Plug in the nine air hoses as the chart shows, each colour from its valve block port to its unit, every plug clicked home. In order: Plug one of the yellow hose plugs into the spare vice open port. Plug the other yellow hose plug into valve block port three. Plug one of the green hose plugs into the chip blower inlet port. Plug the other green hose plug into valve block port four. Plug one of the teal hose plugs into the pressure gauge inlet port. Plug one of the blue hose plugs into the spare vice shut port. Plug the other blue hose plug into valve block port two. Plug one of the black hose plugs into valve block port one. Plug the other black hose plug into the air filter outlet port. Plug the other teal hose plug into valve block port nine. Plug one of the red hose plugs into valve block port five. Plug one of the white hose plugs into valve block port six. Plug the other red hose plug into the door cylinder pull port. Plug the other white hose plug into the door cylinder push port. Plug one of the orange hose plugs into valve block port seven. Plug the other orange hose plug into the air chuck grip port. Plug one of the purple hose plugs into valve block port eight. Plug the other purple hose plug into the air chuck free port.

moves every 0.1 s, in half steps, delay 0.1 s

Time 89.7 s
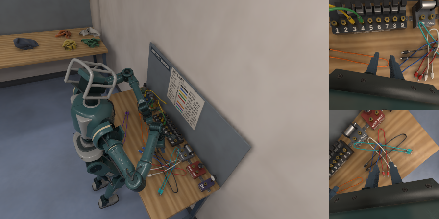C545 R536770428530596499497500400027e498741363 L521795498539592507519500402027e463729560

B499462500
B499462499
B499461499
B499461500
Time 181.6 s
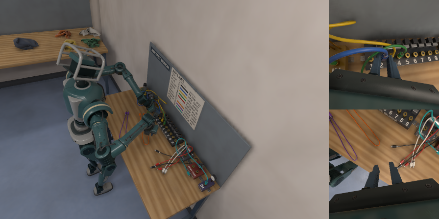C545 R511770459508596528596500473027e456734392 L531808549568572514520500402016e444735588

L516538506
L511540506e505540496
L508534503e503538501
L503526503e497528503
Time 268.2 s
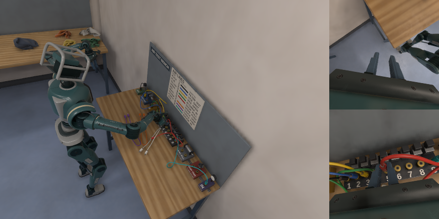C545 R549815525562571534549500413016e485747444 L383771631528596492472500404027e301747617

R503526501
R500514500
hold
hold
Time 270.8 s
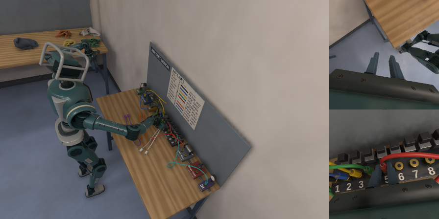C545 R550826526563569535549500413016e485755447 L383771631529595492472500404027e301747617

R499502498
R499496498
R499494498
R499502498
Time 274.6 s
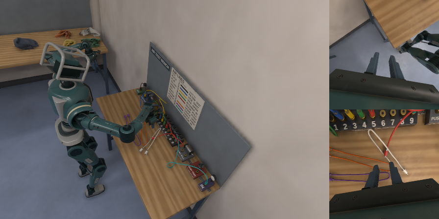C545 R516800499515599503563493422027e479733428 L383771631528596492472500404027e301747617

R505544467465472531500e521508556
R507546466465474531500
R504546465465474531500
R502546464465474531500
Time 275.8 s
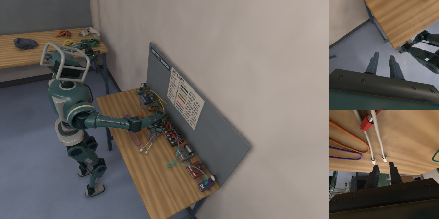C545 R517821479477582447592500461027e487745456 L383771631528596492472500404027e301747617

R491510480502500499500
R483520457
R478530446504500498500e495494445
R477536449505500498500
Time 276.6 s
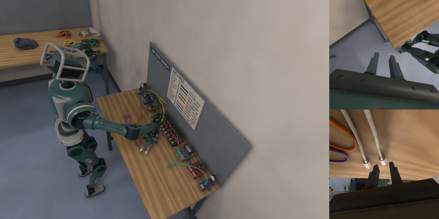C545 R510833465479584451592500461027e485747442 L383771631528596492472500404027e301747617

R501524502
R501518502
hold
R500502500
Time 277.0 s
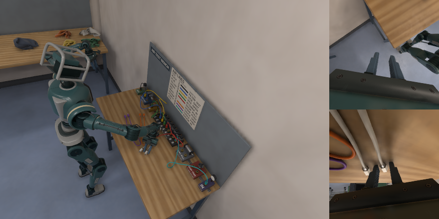C545 R510837465479584450592500461027e485750443 L383771631528596492472500404027e301747617

R500502500500500500473
hold
hold
hold
hold
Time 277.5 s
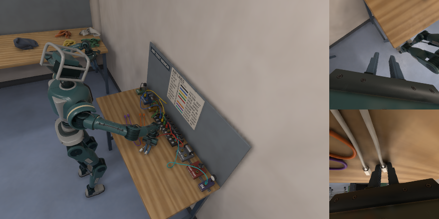C545 R510837465479584450592500461016e485750443 L383771631528596492472500404027e301747617

hold
R502480499
R502456499501500497500
R502434505511504491500
R503426512521510482500e483454442
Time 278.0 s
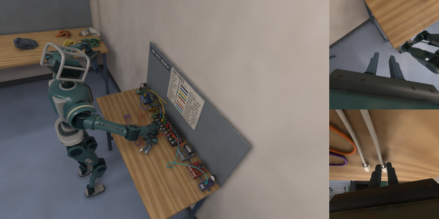C545 R511833465480585451592499461016e484747441 L383771631528596492472500404027e301747617

R505424517528514474500e474452431
R509430520532514473500
R511434524532514473500
R516432530532516473500
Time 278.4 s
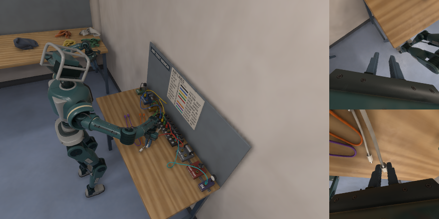C545 R512818468492595470588492452016e479739426 L383771631528596492472500404027e301747617

R518436536534516472500
R520440541533514470500
R523446551533514470500
R529456560532514473500
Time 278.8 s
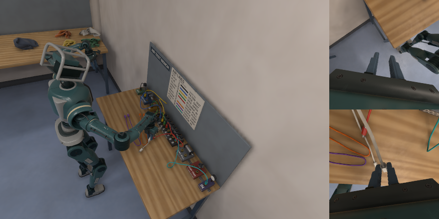C545 R515803476511599494579487440016e473737416 L383771631528596492472500404027e301747618

R534470568534516472500
R538482571533516470500e505498507
R542496569533514470500e509500511
R547506567535514469500e511508515
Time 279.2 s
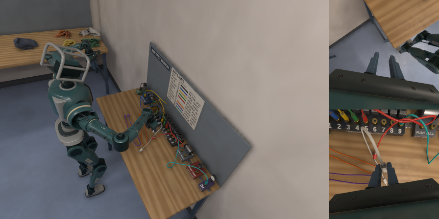C545 R522796490533594514568487428016e473736416 L383770631528596492472500404027e301747617

R551516561535514469500e512516517
R555520554533514470500
R556522547533514470500
R556526543531514471500
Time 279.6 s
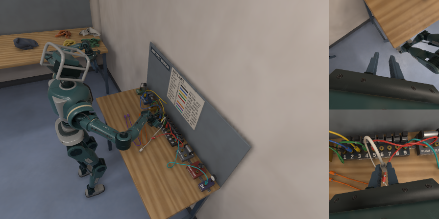C545 R533798503554578530558492419016e476739419 L383771631528596492472500404027e301747617

R558530542528512474500
R560532541524510481500
R554532533
R543528523505502496500e515514539
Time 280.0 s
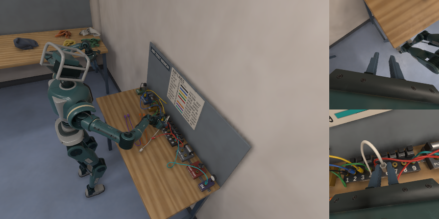C545 R546804512570560539549500413016e479747426 L383771631528596492472500404027e301747617

R524516514 Le500500500
R506508504
hold
hold
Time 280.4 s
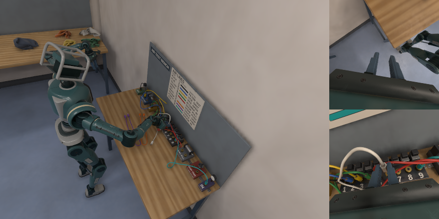C545 R552808516571558540549500413016e481750432 L383771631528596492472500404027e301747617

hold
R508516503
R513530505
R514540507
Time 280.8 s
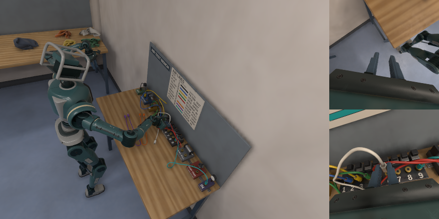C545 R552809516571558540548500413016e482750432 L383770631528596492472500404027e301747617

R509540505e504516518
R505536502e505510515
R503526501e502510510
R501512502e499512503
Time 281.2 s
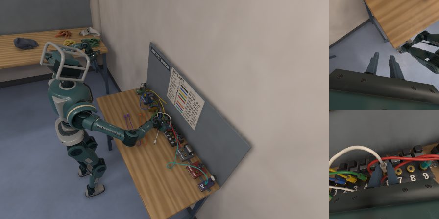C545 R555817517571558540549500413016e483754436 L383771631528596492472500404027e301747617

Re502500504
hold
R500500500
hold
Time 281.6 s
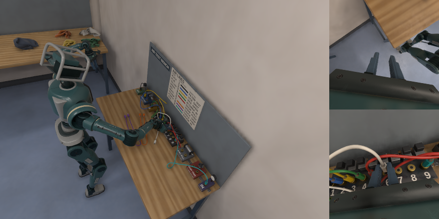C545 R555819517571558540549500413016e483754437 L383771631528596492472500404027e301747617

hold
R500504500
R499510503
R499512503
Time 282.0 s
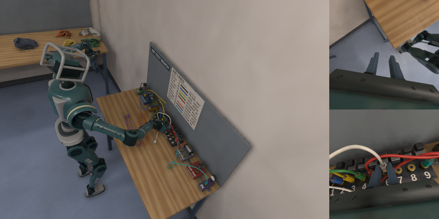C545 R555819517571558540549500413016e483755437 L383771631528596492472500404027e301747618

R498512501
R498512501
R501514502
R500512500
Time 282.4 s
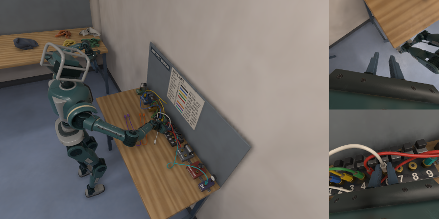C545 R554822517571558540549500413016e483756437 L383771631528596492472500404027e301747618

hold
hold
hold
R501518502
R501526502
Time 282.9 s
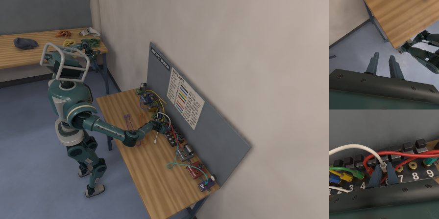C545 R554822517572557540548500413016e483757437 L383771631528596492472500404027e301747618

R503532501
R503536501
R503536501
R503526501
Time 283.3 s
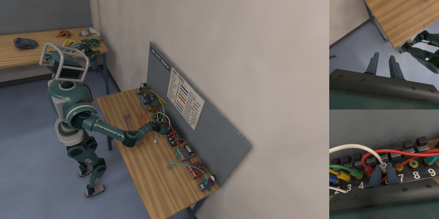C545 R554824517572556540549500413016e482759438 L383770631529595492472500404027e301747617

R503514501
R500502500
R500496500
hold
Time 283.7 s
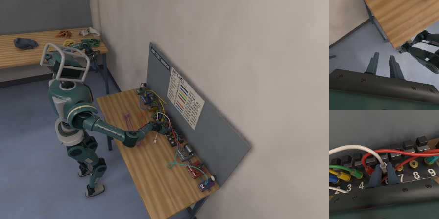C545 R554824517572557540549500413016e482759438 L383771631528596492472500404027e301747617

R501502502
R501510502
R500506500
R500502500
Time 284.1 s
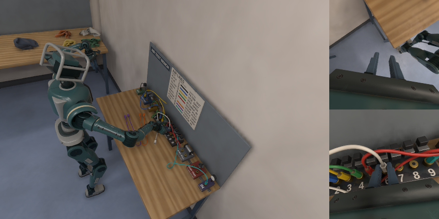C545 R554824517572557540548500413016e482759438 L383770631528596492472500404027e301747618

hold
hold
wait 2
R500502500500500500511
hold
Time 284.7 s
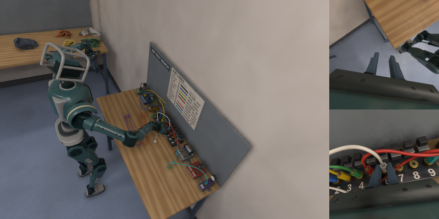C545 R554824517572558540549500413016e482759438 L383771631528596492472500404027e301747618

hold
hold
R491490495
R476474485
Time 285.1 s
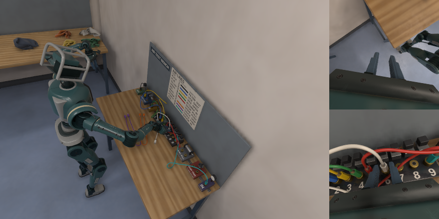C545 R554825517571558540549500413027e482759438 L383771631528596492472500404027e301747618

R458454475
R441438465498500501500e481458438
R429430459495500509500
R426430456487500521500
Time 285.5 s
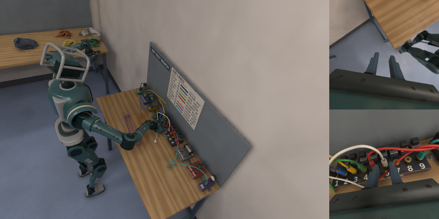C545 R546816512571558539548500413027e480753428 L383771631528596492472500404027e301747618

R423434455483500530500
R419436455480500533500
R425446459481500532500
R440462468484500529500
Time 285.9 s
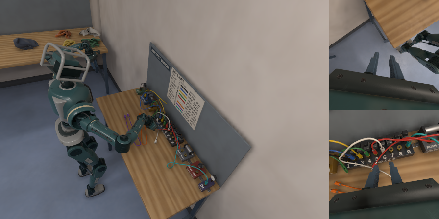C545 R529801503559574532548500412027e474743416 L383771631528596492472500404027e301747618

R462478479489498520500
R483490492
hold
hold
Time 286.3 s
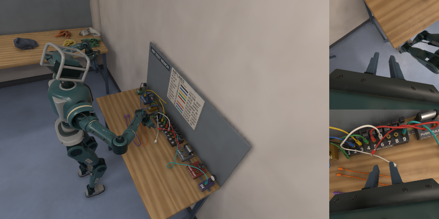C545 R520795498548584527549500413027e471740413 L383771631528596492472500404027e301747618

hold
R510504507505504511500
R522508514511506524500
R532518523516508537500e518492527
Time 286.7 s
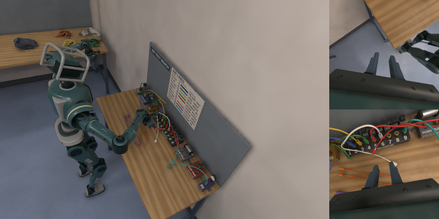C545 R521796499543586528547505412027e472740414 L383771631528596492472500404027e301747618

R538526527522510545500
R538532527526512548500
R537538525526512550500
R534542527526510550500
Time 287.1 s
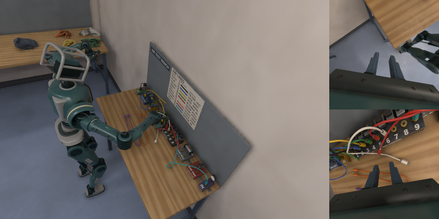C545 R529801504517590540534533412027e477740421 L383771631528596492472500404027e301747617

R530548528526512548500
R524550529526512548500
R519546529525512546500
R511538526518510536500
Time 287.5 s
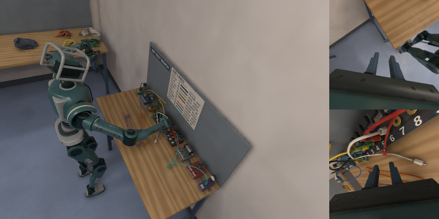C545 R536812510489581557510558419027e482750434 L383771631528596492472500404027e301747617

R507530521512506521500
R504518514506502508500
hold
hold
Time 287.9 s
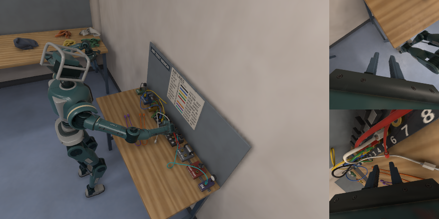C545 R537817514480575563499565424027e484758445 L383771631528596492472500404027e301747617

R501498497500502500500
hold
R498502501
R486518508
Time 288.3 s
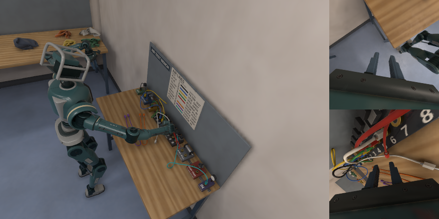C545 R537817514480575564498565424027e484758445 L383771631528596492472500404027e301747617

R474536516500502500500
R474546516e495512493
R482548513501502502500
R498542516501502502500
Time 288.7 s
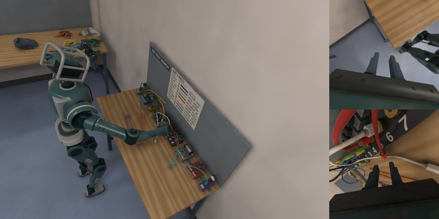C545 R533824517481574564497565424027e483760443 L383770631528596492472500404027e301747617

R515534520
R519522518
R512516512
R507508506
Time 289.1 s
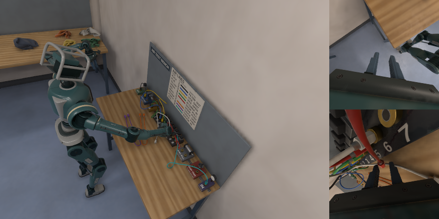C545 R535831520481574564496565424027e484764451 L383771631528596492472500404027e301747617

hold
R501500502
R500500500500500500473
hold
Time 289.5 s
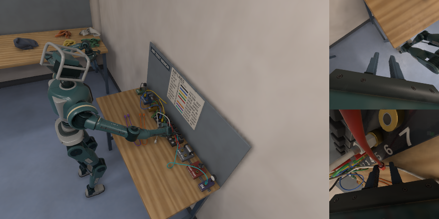C545 R536832521481574564496565424026e484765454 L383771631528596492472500404027e301747617

R500500500
hold
hold
hold
R500500500500500500510
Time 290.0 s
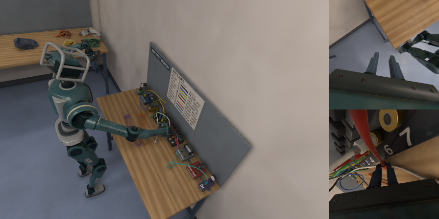C545 R536832521481574564496565424014e484765454 L383771631528596492472500404027e301747617

R500500500500500500507
hold
hold
R501502502
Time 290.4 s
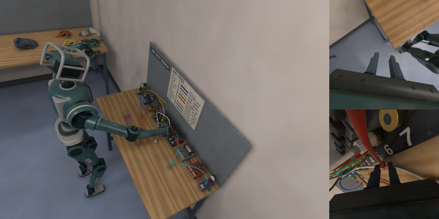C545 R536832521481574564496565424021e484765454 L383771631528596492472500404027e301747617

R502504504
R502506504500500500479
hold
hold
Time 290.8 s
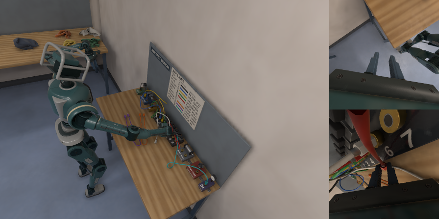C545 R536832522481574564496565424015e483766455 L383771631528596492472500404027e301747617

hold
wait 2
R502480499
R503456497497500499500
R499434483494502492500
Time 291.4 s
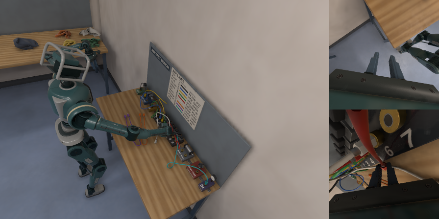C545 R536831522481574564496565424015e484765454 L383771631528596492472500404027e301747617

R494424468490502483500e499434415
R494420452487502475500e489426406
R497420440484504470500e482432410
R505426428484504468500e473440414
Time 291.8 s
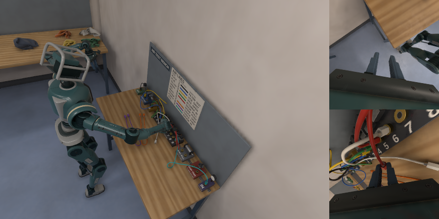C545 R535816515491580559502559420014e483753438 L383771631528596492472500404027e301747617

R512434418482504469500
R519444410482504469500
R528454406481504467500
R538466404481506467500
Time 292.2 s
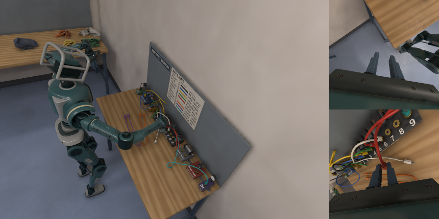C545 R537801498513587548512547412014e477742421 L383771631528596492472500404027e301747617

R549474404482506469500
R558482404481504467500
R564490408483506466500
R568498413483506466500e483500481
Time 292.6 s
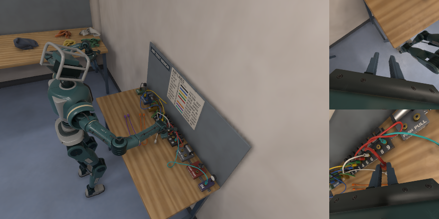C545 R547796477535587535519530406014e470741411 L383771631528596492472500404027e301747617

R575506417483506466500e491498491
R579516428483506466500
R583528441484506468500
R587540468485504472500
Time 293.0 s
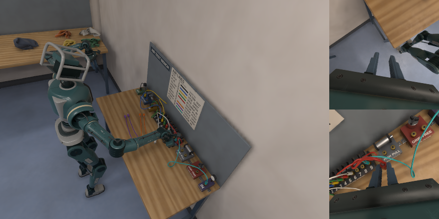C545 R562797460557579522520512403014e468742409 L383771631528596492472500404027e301747617

R585548495488504477500
R569544513492504486500
R548532518498502495500
R523516512
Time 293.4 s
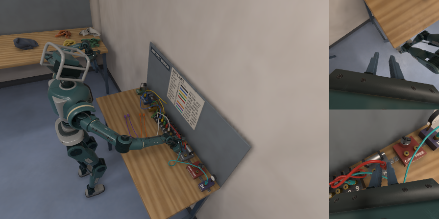C545 R580806457570570513519499402014e476745420 L383771631528596492472500404027e301747617

hold
R500502500
hold
R503504501
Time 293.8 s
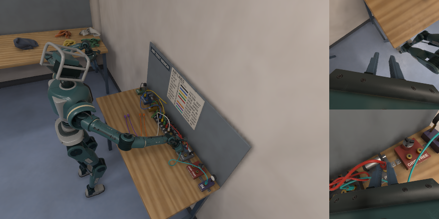C545 R583808458570570513519499402014e478747424 L383771631528596492472500404027e301747617

R509516505
R516530506
R518540507
R513544505
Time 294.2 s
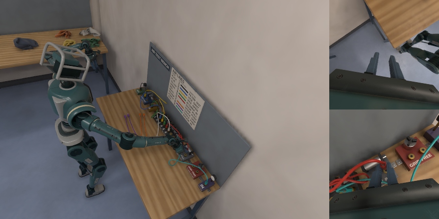C545 R585812459570570513519499402014e479749427 L383771631528596492472500404027e301747617

R508536503
R503526501
R501514502
R502506499501500502500
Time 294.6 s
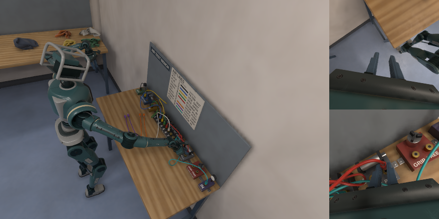C545 R586819460570570513519499402014e481754432 L383771631528596492472500404027e301747617

hold
hold
R499506498
R499512498
